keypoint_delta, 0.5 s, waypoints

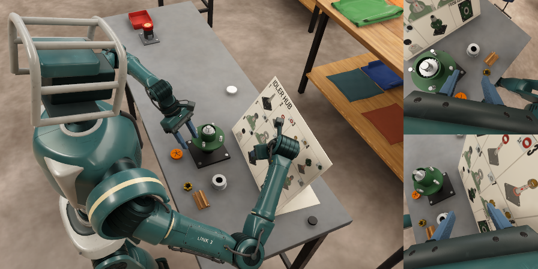R 227 922 696, -8 83 55, 99 0 15, 72. L -29 946 766, 45 83 -32, -59 1 -81, 51. Base. Camera 1108, 1 77 64, 100 -1 0

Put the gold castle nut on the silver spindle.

R500500500 L500550446446503488481504452 B500500500
